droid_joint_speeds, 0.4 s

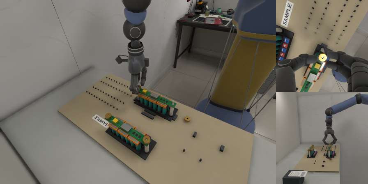R joints 114 62 -130 98 -70 8 -70, 718 -560 105, -1 0 -100, -97 -24 1, 25, tips 0 -24 159, 15 23 160, -15 23 160. Torso joints 703. Base. Camera 1147 -312 529, -64 -37 -67, -46 88 -5

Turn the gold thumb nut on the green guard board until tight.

[0.09, -0.03, -0.16, 0.03, 0.09, 0.01, -1.79, 0.84, 0.000, 0.000, 0.000, 0.000, 0.000, 0.000, 0.000, 0.000, 0.000, 0.004, 0.000, 0.000, 0.000]
